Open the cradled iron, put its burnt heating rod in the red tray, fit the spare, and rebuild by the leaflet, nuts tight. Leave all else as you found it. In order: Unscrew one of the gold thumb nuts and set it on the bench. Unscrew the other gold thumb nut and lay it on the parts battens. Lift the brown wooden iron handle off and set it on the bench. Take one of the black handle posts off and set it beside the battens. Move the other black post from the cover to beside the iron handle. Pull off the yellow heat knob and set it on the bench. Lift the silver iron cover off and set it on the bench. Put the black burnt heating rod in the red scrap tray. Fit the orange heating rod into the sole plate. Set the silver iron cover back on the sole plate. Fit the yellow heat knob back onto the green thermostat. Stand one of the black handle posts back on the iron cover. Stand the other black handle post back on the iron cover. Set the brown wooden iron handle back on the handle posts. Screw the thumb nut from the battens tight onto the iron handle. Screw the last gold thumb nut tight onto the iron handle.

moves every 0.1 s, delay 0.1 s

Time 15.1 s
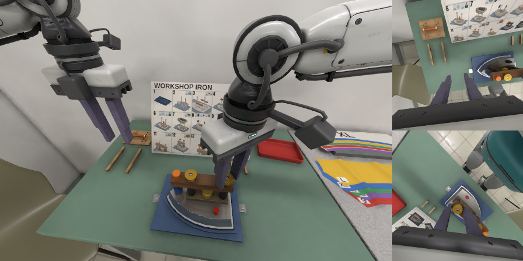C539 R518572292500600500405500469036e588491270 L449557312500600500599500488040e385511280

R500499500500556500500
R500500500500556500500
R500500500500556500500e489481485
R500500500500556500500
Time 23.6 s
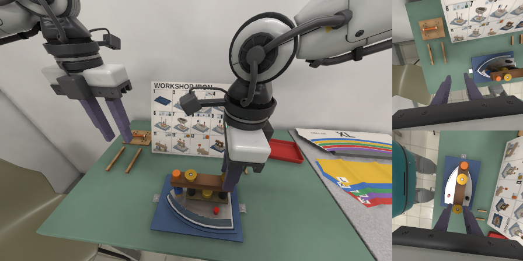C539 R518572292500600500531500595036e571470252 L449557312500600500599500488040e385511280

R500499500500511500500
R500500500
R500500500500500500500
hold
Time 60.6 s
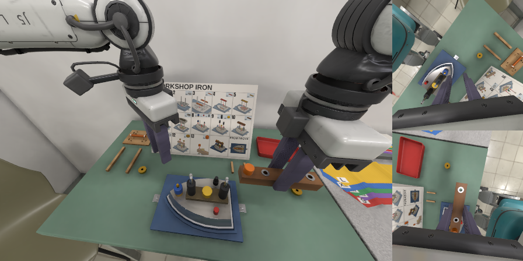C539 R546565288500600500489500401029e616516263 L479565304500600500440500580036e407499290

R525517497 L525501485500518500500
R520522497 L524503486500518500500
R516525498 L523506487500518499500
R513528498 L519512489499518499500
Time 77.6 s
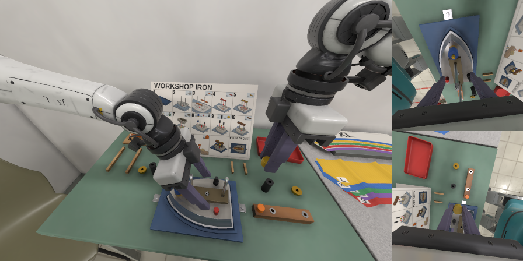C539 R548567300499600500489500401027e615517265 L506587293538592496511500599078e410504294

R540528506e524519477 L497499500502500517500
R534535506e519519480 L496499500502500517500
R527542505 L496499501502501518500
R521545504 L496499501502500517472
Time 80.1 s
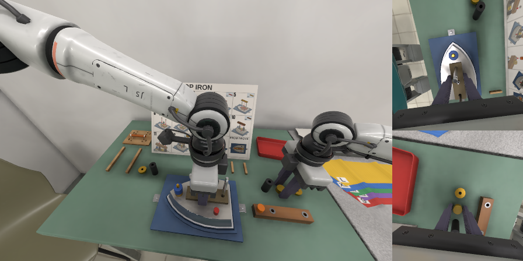C539 R571609304500600500489500401038e626536253 L504594294500600500511500599036e435498297

R500500500
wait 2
L500490500
R500498500 L500478500e495489493
R500489500 L500463500e492484489
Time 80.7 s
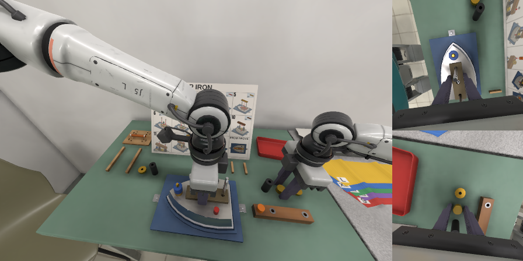C539 R571609304500600500489500401038e626536253 L504590293500600500511500599036e434496296

R500478500500500500486 L501453500e491483488
R499466499 L501450500e492484488
R497456499 L500451500e493485488
R492450499 L500453500e495486488
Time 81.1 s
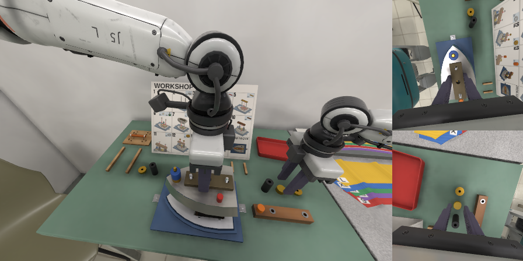C539 R570595304500600500489500401038e626531253 L504570293500600500511500599036e430489291

R486448498 L497457501e494487488
R478451496 L483469502e482492490
R470455494 L466481502e466499491
R461464493 L453491503e455505490
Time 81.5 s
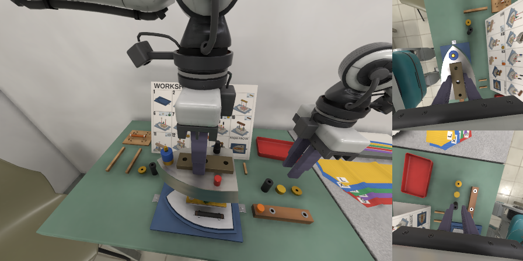C539 R561574302500600500489500401024e621522259 L497556294500600500511500599036e422486286

R454473492e474476524 L448496504e451510488
R450483491 L447499504e451513486
R447491491 L447500503e453516483
R446497491 L446500503e454519481
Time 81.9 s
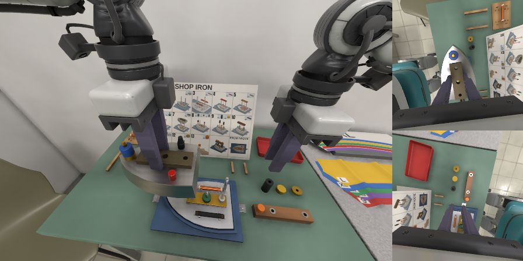C539 R540565299501600500489500401024e608512270 L474556296501600500511499599036e400492280

R445499490 L446501504e456522479
R446500490 L448508504e459525479
R449502491 L450516503e463529479
R460506493 L456526503e468532481
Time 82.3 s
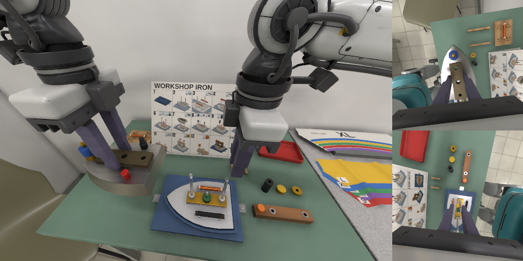C539 R517566294501600500489500401024e590507280 L451560297501600500511500599036e381504271

R473509495 L463534503e473532482
R488506498 L472542502e479531486
R497502499 L479547501e484527488
L486549501
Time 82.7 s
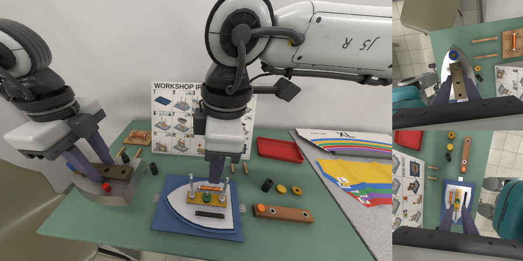C539 R509568293500600500489500401024e583507283 L438578298500600500511500599036e371517264

L492548501
R500500500 L496539500
L499527499
L500512499
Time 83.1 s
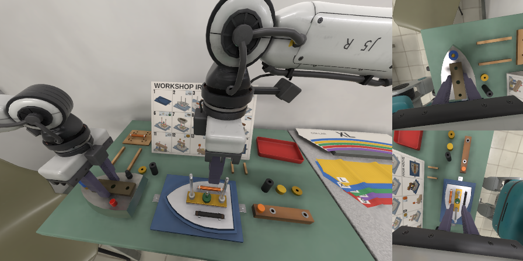C539 R509568293500600500489500401024e584507283 L436595298500600500511500599036e369524263

L500502500
hold
hold
R500509495500500500493 L500503500
R499520489 L501508501
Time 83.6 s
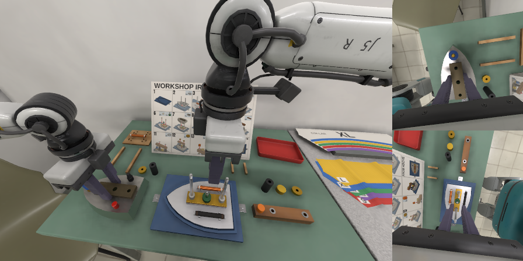C539 R509568293500600500489500401024e584508283 L436597298500600500511500599036e369525263

R499534484 L501508500
R498543481 L500505500
R498549483 L500502500
R499550488 L500500500
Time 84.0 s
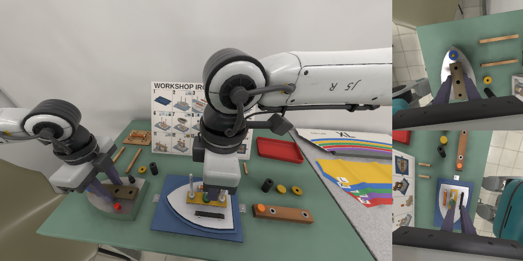C539 R509584286500600500489500401017e583515286 L436600298500600500511500599036e369526264

R500542493
R500530497
R500520500
R500514500
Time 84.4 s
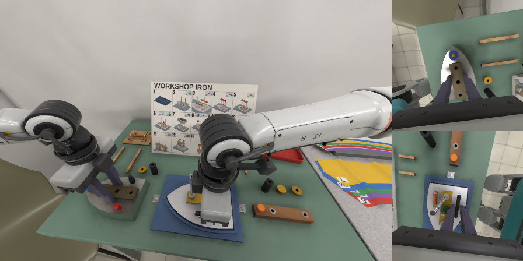C539 R508601283500600500489500401017e583522288 L436600298500600500511500599036e369526264

R500508500
hold
hold
R500499500500499500483 L500501500500500500514
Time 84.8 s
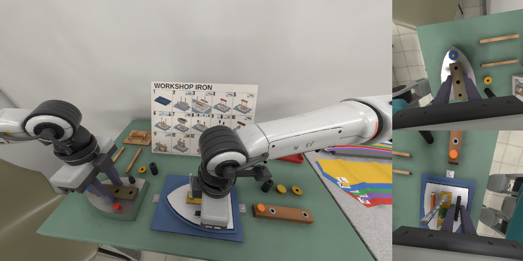C539 R508604283500600500489500401017e582523288 L436600298500600500511500599036e369526264

hold
hold
hold
hold
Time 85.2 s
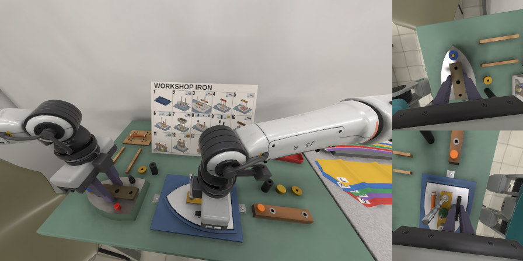C539 R508603283500600500490500401011e582523288 L436600299500600500511500599048e369526264

hold
hold
hold
R500487500 L500491500
R501473500e503483495 L500481500
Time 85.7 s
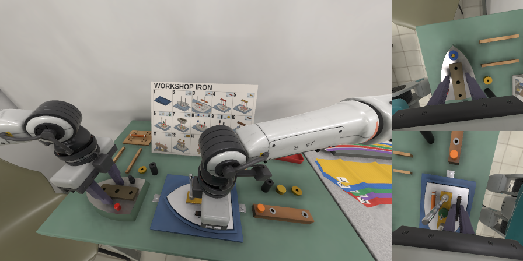C539 R508601283500600500490500401011e583522288 L436599298500600500511500599050e369525264

R505463500e508478492 L500471500
R512460499e515480489 L500467503500500500474
R529469497e530487483 L498473517499500499500
R545483496 L496483533499500498500
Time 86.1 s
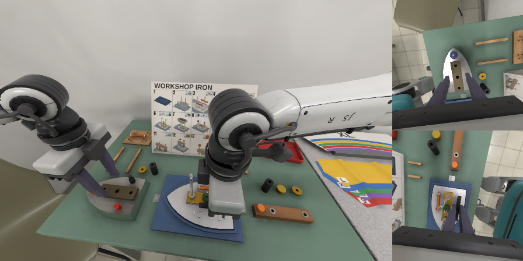C538 R515586283500600500490500401011e590514283 L435587302501600500511500599050e370522264

R552494498 L495492545500500498500e510490514
R554499502 L494498550500500498500e513489518
R552500513 L494500552501500498500
R548500524 L493501553501500498500
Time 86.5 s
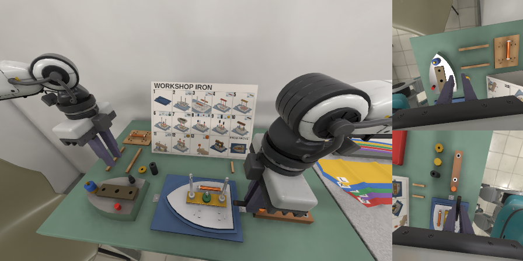C539 R537584285499600500490500401011e611518269 L433584322504600498511501599024e375518271

R543501534 L493501553501500497500
R539501539 L493501553
R536500541e509505490 L493501553501500498500e524496526
R535500543e505503495 L494501553501501498500
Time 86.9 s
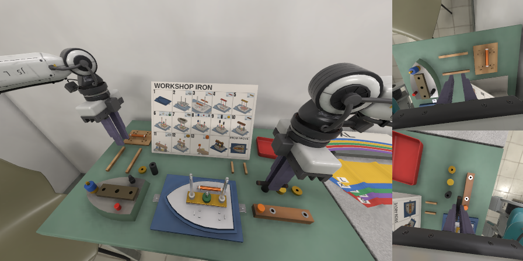C539 R555584300500600499490499401011e619523262 L430584345508600498511501599024e384517282

R535500543e502502498 L494502552501501498500
R535500543501501500500 L494506551501500498500
R535499543 L494517546501500498500
R535500543 L495528537501500498500
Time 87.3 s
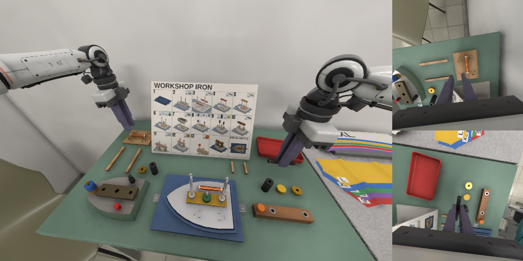C539 R570584319499600499489499401011e619524262 L428587366512599498512501599024e399520295

R535501543 L497531523501500498500
R533504542 L499526510501500498500
R530515538 L499514503
R525526532 L499505501
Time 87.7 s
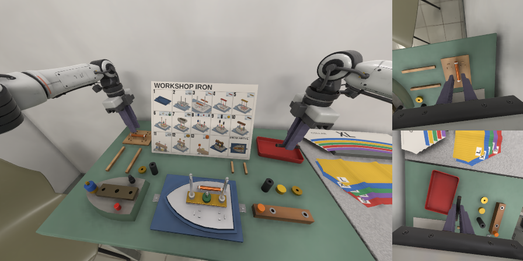C539 R585587336499600499489499401011e615526268 L427597372515599498512500599024e404527299

R516529520 L500501500500500500500
R506526509
R500516503 L500500500
hold
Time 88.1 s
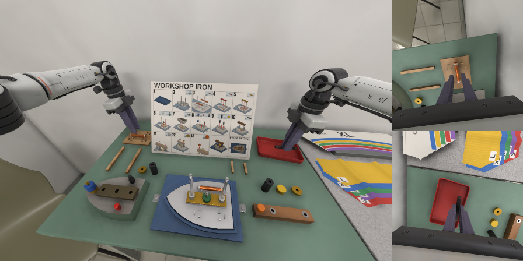C539 R590598341500600500489500401011e613531270 L427598372515599498512500599024e404527299

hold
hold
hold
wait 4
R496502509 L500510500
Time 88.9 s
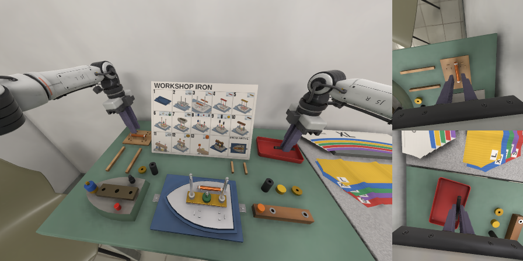C539 R589598342500600500489500401011e613531270 L427598372515599498512500599024e404527299

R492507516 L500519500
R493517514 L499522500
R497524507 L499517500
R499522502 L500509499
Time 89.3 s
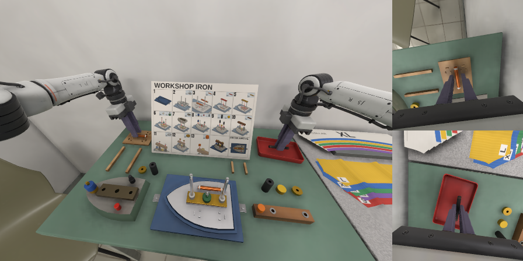C539 R587604347500600500489499401011e608534275 L427606372515599498512500599024e404531300

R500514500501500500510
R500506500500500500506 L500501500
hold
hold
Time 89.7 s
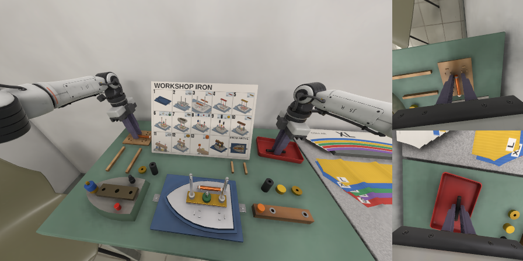C539 R587608347500600500489500401017e608536275 L427607372515599498512500599024e404531300

hold
hold
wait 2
L505498498500500497500
L510497497499500495500
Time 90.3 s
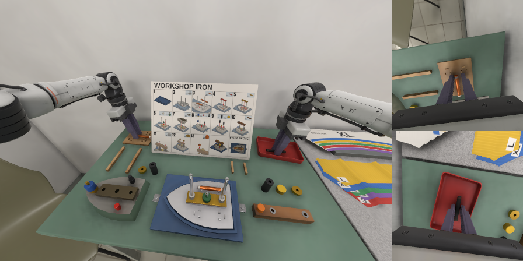C539 R587608347500600500489500401017e608536275 L428606372517599498512500599024e403531300

L512499497499500494500
L512501497500500495500
L507501497500500497500
L502500499
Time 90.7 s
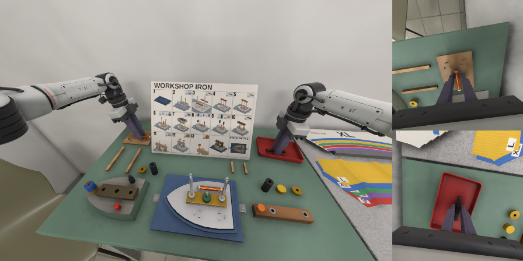C539 R587608347500600500489500401017e608536275 L432606370524597497512500599024e402532299

hold
hold
hold
L500500500500500500476
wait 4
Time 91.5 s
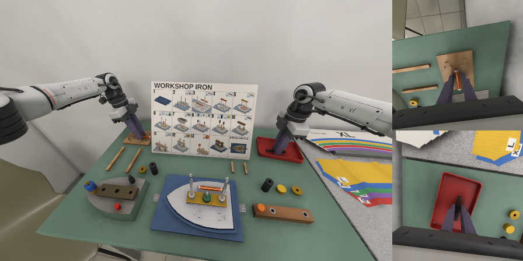C539 R587608347500600500489500401017e608536275 L432606371524597497512500599012e402532299

hold
R500493500 L500495499
R500481500 L500485499
R500469499501500500521 L501471497
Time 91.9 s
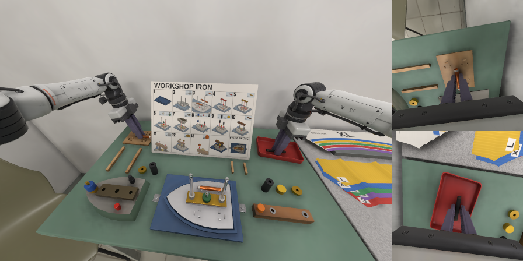C539 R587606347500600499489499401017e608534275 L432605370524597497512500599011e402531299

R499462496e502479497 L502459492
R496461487 L505457481
R491464476 L508464469e475477479
R487473466 L511476459e471482475
